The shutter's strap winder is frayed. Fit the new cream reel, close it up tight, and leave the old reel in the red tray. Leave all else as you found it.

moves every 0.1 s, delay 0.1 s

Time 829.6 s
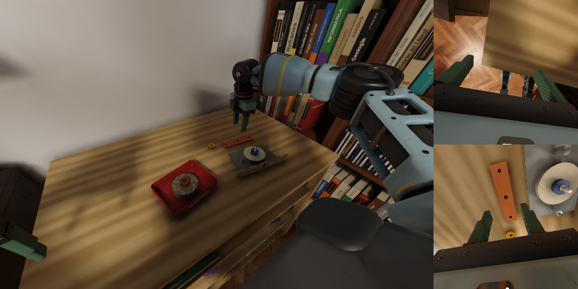C539 R524592390500600500541500409053e577532334 L418573263500600500582500557110e377530199 E465540

hold
R500507500
R500515500
R501526500
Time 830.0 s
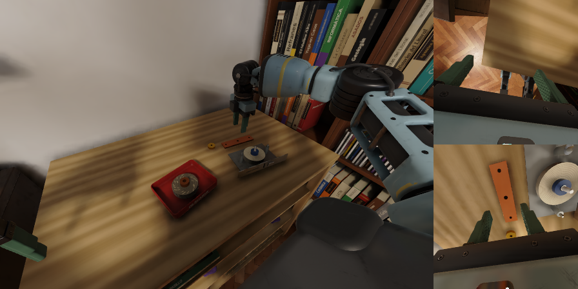C539 R524593390500600500541500409053e578532334 L418573263500600500582500557110e377530199 E465540

R501533501
R501533500
R500527500e496507502
R500519500
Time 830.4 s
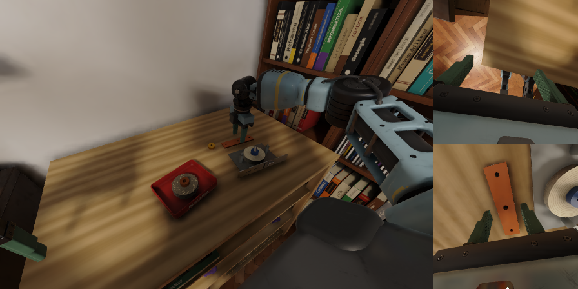C539 R525607390500600500541500409053e577538334 L418573263500600500582500557110e377531199 E465540

R499512500
R500507500
hold
hold
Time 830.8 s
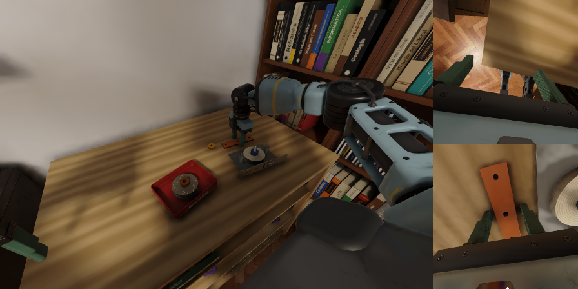C539 R525612390500600500541500409053e576540335 L418573263500600500582500557110e377531199 E465540

R500500500500500500460
R500500500500500500460
R500500500500500500460
R500500500500500500464
hold
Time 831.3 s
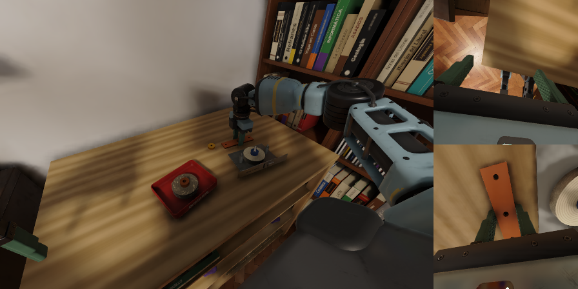C539 R525612390500600500541500409036e576540335 L418573263500600500582500557110e377531199 E465540

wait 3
R500493500
R500485499
R500471499
R503461496
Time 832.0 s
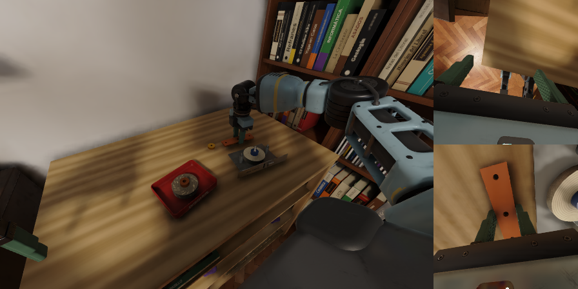C539 R525607390500600500541500409036e577538335 L418573263500600500582500557110e377531199 E465540

R510461488
R517469478
R522483470499501499500
R524495467
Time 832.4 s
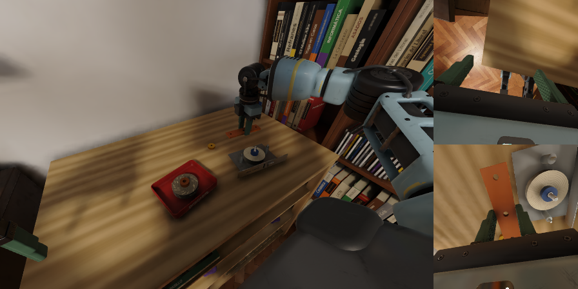C539 R530592383500600501541501409036e585533332 L418573263500600500582500557110e377531199 E465540

R519501474500501500500
R513501484
R506500492
R501500497499500500500
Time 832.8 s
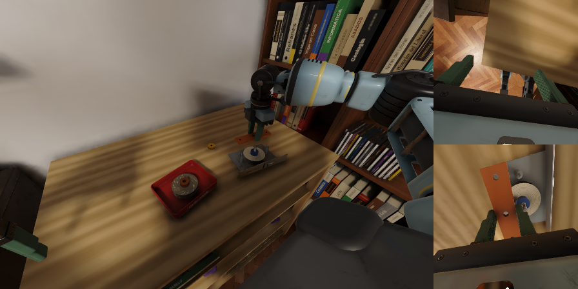C539 R537592373500600501540501408036e598534327 L418573263500600500582500557110e377531199 E465540

hold
hold
R500500497
R501501492
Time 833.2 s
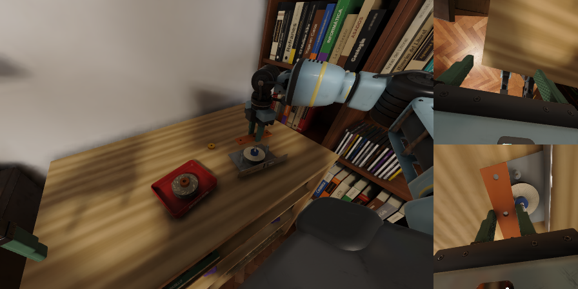C539 R537592373500600500540500408036e598534327 L418573263500600500582500557110e377531199 E465540

R502502486e508497495
R502503482500499500500e510498494
R502502484
R501501489
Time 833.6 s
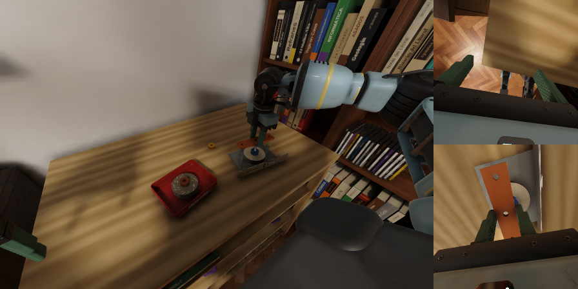C539 R538593366500600500541500409036e602533325 L418573263500600500582500557110e377530199 E465540

hold
R500501498
R500503499
R500506500
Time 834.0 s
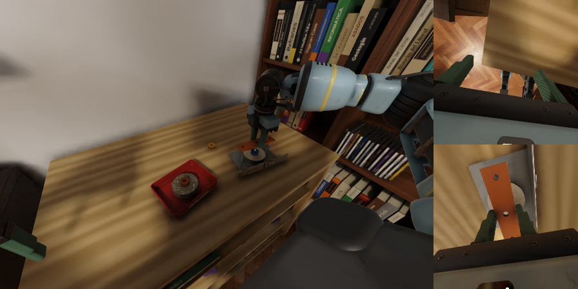C539 R538593364500600500541500409036e603533324 L418573263500600500582500557110e377530199 E465540

R500507500
R500506500
R500504500
hold
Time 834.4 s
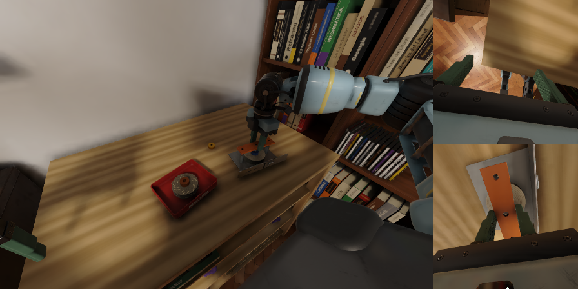C539 R538596364500600500541500409036e603534324 L418573263500600500582500557110e377530199 E465540

hold
hold
R500503500
R500507500
R500509500
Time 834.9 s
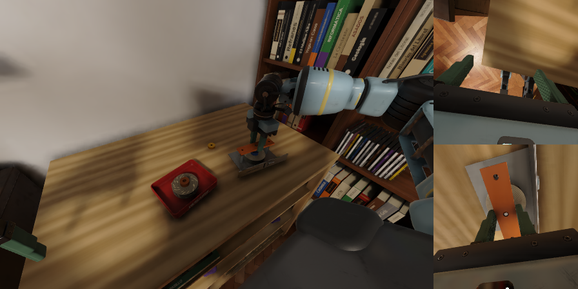C539 R538597364500600500541500409036e603534324 L418573263500600500582500557110e377530199 E465540

R500508500
R500507500
R500506500
hold
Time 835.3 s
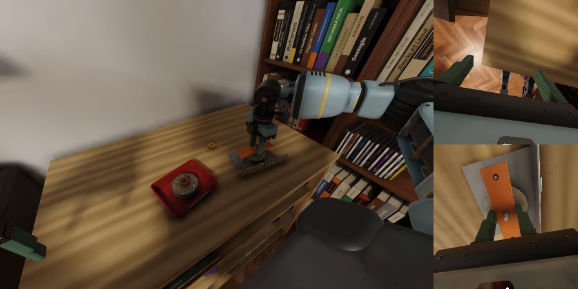C539 R538601364500600500541500409036e603535324 L418573263500600500582500557110e377530199 E465540

hold
R500501500500500500516
hold
hold
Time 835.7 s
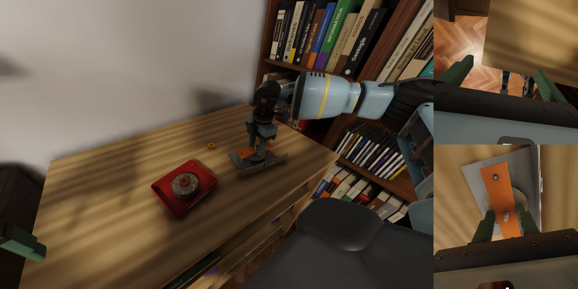C539 R538601364500600500541500409050e603536324 L418573263500600500582500557110e377530199 E465540

hold
R500499500
R500493500
R500485500500500500492
R498475501500498500500
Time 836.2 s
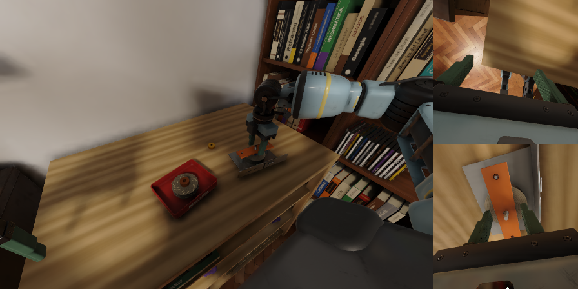C539 R538599364500600500541500409052e603535324 L418573263500600500582500557110e377530199 E465540

R493470502500495500500
R481478507500487500500
R469492511500478500500
R458500515500470500500e459490517
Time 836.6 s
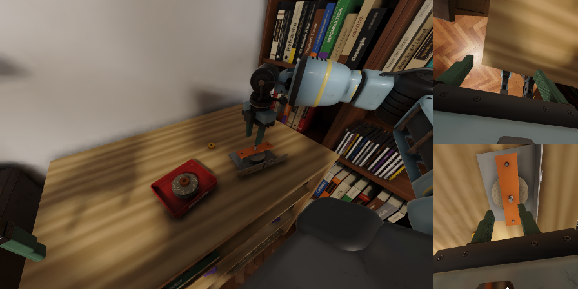C539 R532589367500600500553500415044e600532326 L418573263500600500582500557110e377530199 E465540

R452503517500466499500
R449502518501464500500
R449503518501464500500
R453503517501466500500
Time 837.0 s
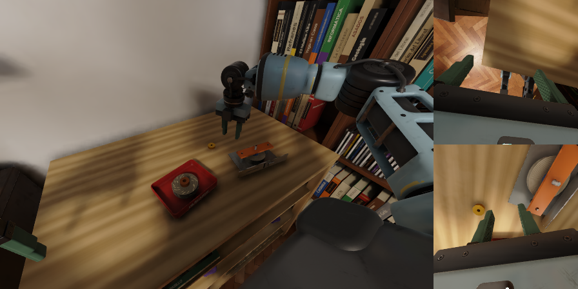C539 R512590374500600500588500452044e580530333 L418573263500600500582500557110e377530199 E465540

R459503514500470500500
R471502510500479500500
R483501507501488500500
R493500503501494501500
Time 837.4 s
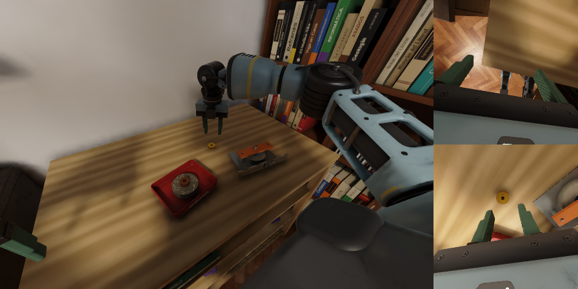C539 R496591379501600499599499489044e560532335 L418573263500600500582500557110e377530199 E465540

hold
hold
hold
R500506501
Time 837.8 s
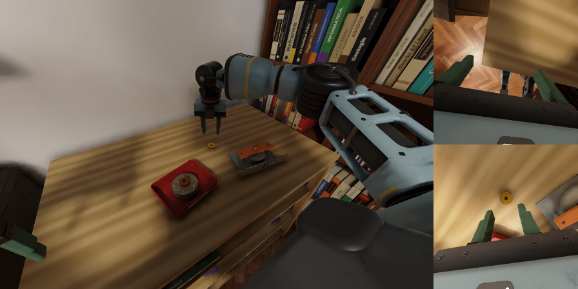C539 R495591380500600500600500492044e558532336 L418573263500600500582500557110e377530199 E465540

R500514501
R501525500
R501532500e499509501
R500531500e497509501
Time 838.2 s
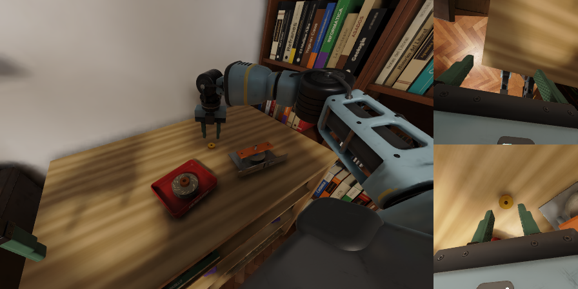C539 R495599380500600500600500492044e558535336 L418573263500600500582500557110e377530199 E465540

R499526500e497511501
R500520500
R500511501
R500505500
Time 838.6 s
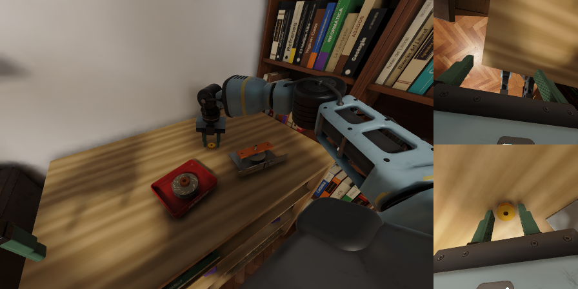C539 R495609380500600500600500492044e557539336 L418573263500600500582500557110e377530199 E465540

hold
R501500500
R501500500500500500460
R500500500500500500460
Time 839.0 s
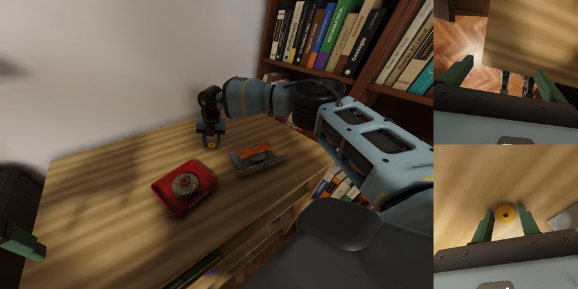C539 R495610380500600500600500492044e557540336 L418573263500600500582500557110e377530199 E465540

R500500500500500500462
hold
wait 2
R500494500
R500485500
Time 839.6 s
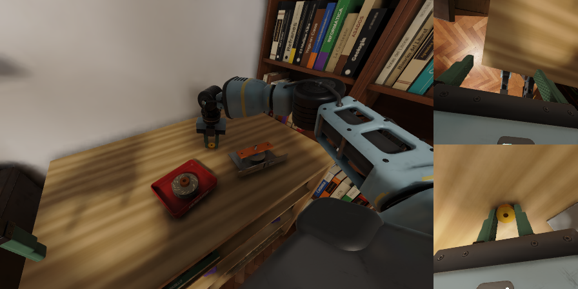C539 R495610380500600500600500492031e557540336 L418573263500600500582500557110e377530199 E465540

R500472500
R503463498500498500500
R512461495500494499500
R523467492500489499500
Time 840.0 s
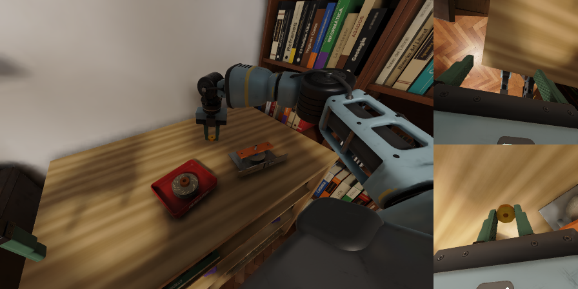C539 R496597379500600500600500494031e559535336 L418573263500600500582500557110e377530199 E465540

R535481488500482500500
R544494485500478500500
R548500484499476500500
R548501483499476499500e550503487
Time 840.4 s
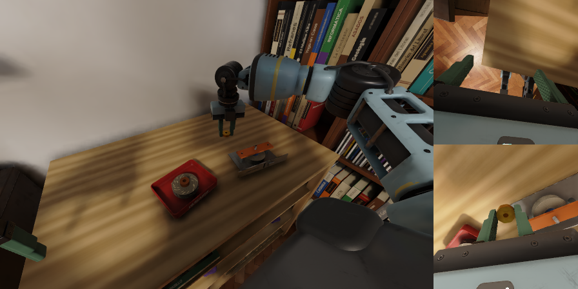C539 R512590374500600501598500522031e575531334 L418573263500600500582500557110e377530199 E465540

R544502484500478499500e544503486
R538502487500480500500e537504486
R527501491500486500500
R516501494500492500500
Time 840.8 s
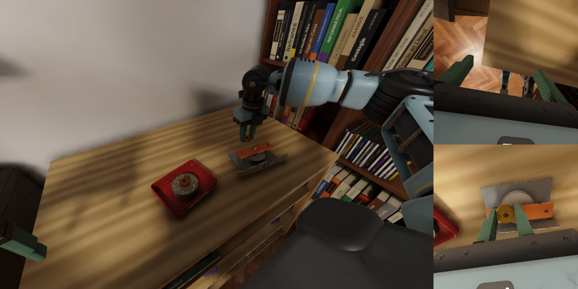C539 R530591368500600500586500552031e595533328 L418573263500600500582500557110e377530199 E465540

R507500497500496499500
hold
hold
hold
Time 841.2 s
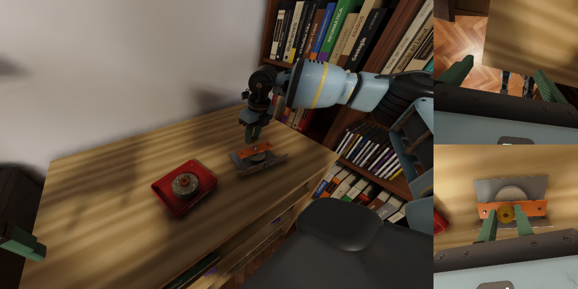C539 R533591366500600500583499556031e599534326 L418573263500600500582500557110e377530199 E465540

R504501498500497500500
R508502496500494500500
R510503496500493501500
R510503496500493500500
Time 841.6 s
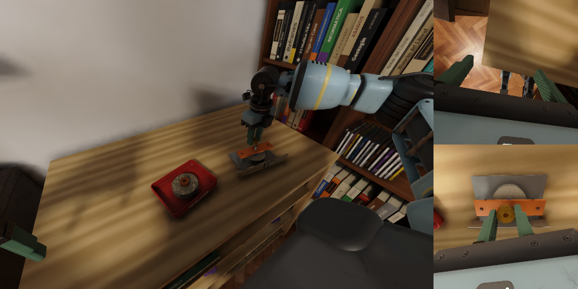C539 R535592365500600500580500561031e601534326 L418573263500600500582500557110e377530199 E465540

hold
hold
R500503500
R500506500
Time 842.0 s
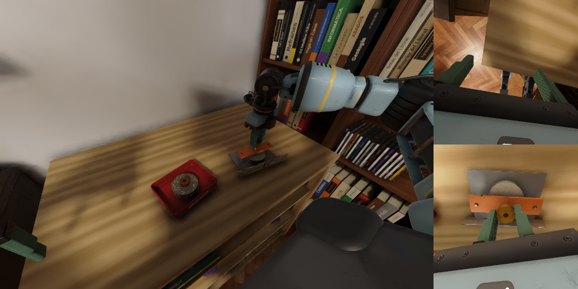C539 R537592364500600500576499565031e603535324 L418573263500600500582500557110e377530199 E465540

R500507500
R500506500
R500504500
hold
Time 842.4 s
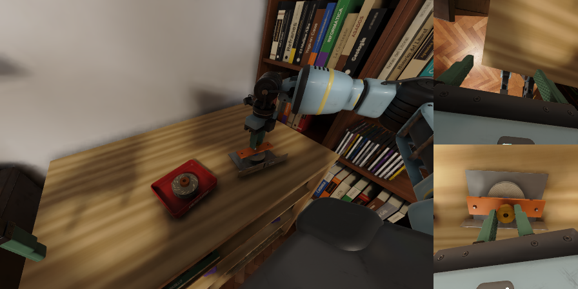C539 R537595364500600500576500564031e603536324 L418573263500600500582500557110e377530199 E465540

hold
R500502500
R500504500
R500505500
R500504500
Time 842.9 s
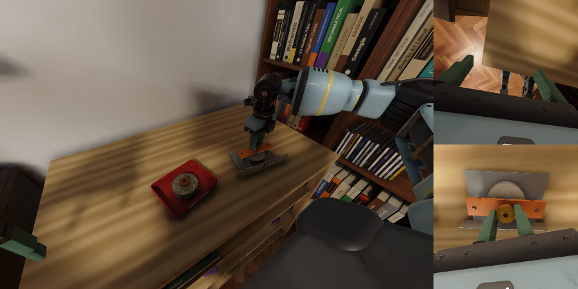C539 R537596364500600500576500564031e603536324 L418573263500600500582500557110e377530199 E465540

R500503500
R500502501500499500500
hold
hold
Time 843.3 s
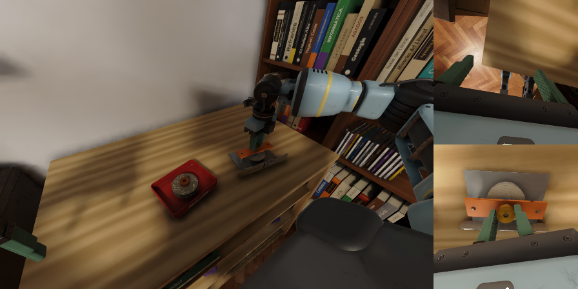C539 R537597365500600500576500565031e603537325 L418573263500600500582500557110e377530199 E465540

R500502500500514500500
R500502500500528501500
R500502500499540501500e499498500
R500502500499548500500
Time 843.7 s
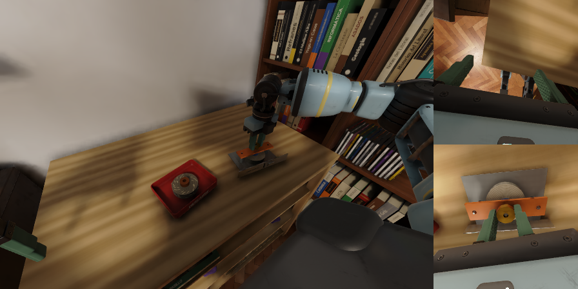C539 R537597364500600500587500549031e603537324 L418573263500600500582500557110e377530199 E465540

R500502500499552500500
R499502500500552501500
R499502500500552501500e500497499
R499502500499553501500
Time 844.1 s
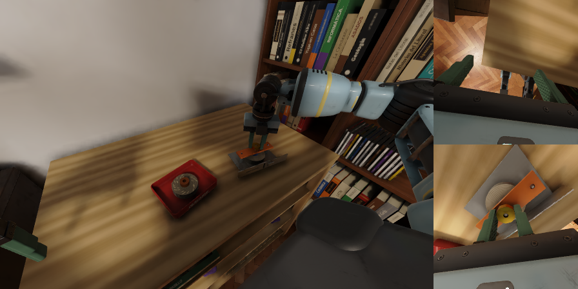C539 R538597365501600500597500477031e603537325 L418573263500600500582500557110e377531199 E465540

R499502500499553501500
R499502500500553501500
R499502501500552501500
R499502501500552501500e499499500
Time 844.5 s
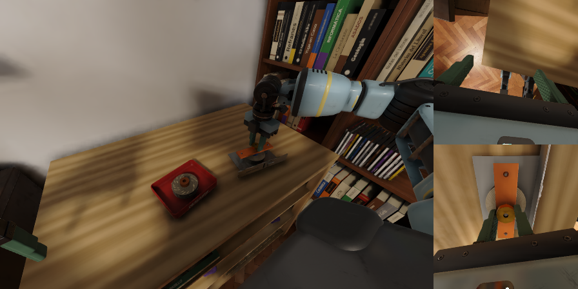C539 R538597364501600500553500415031e603536325 L418573263500600500582500557110e377531199 E465540

R498502501500553501500
R498502501500553501500
R498502501500552501500e499498500
R499502501500552501500
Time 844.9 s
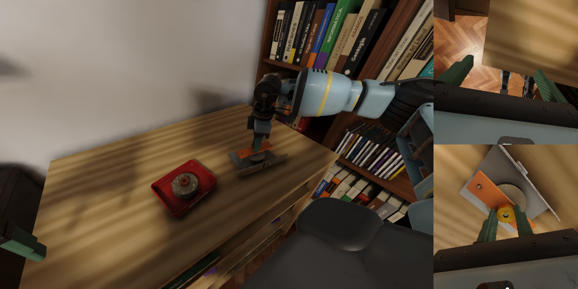C539 R538597364500600500478500403031e603536325 L418573263500600500582500557110e377530199 E465540

R499502501500553501500
R499502502500553501500
R499502502499553501500e499497500
R499502502499553501500
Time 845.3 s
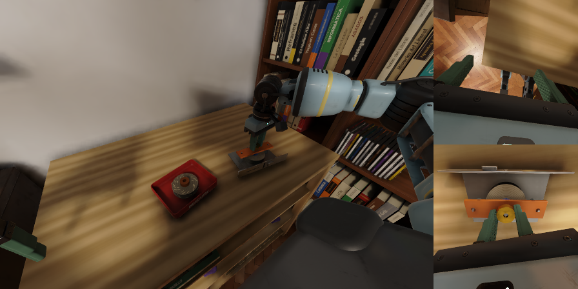C539 R538597364500600500416500446031e603536325 L418573263500600500582500557110e377530199 E465540

R499502502500553500500
R500502501500552501500
R500502501500552501500
R500502501500553500500e499498500
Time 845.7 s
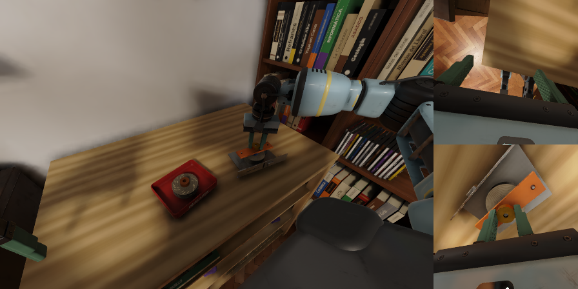C539 R537598364500600500402500521031e603535325 L418573263500600500582500557110e377531199 E465540

R500502501499553501500
R500502501499553501500
R500502501500553500500
R501502501500551500500e501498499
